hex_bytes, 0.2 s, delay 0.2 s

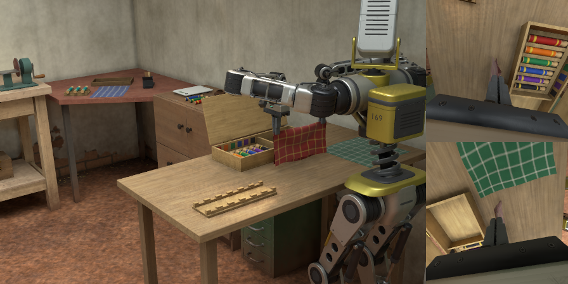R 439 673 2216, 0 100 0, 53 0 -85, 2. L 231 672 2087, 0 100 0, -53 0 85, 2. Base. Camera 833, -1 32 95, 100 4 0

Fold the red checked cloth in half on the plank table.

7F88E292B8767F981AF8F80371E92378E7F97FDF93800800800
